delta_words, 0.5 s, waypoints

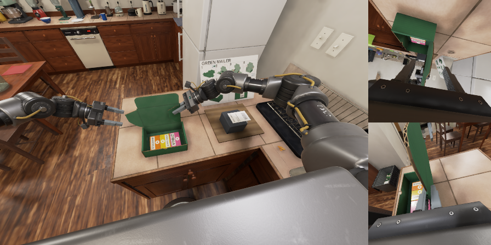R -48 468 441, -83 53 -17, -20 0 98, 8. L -312 461 389, 83 53 18, -21 0 98, 69. Head -12 52. Camera 644, 0 79 61, 100 0 0

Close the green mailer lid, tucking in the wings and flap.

R right 0 tipaway 0 close 1 L right 18 down 9 away 46 tipaway 0
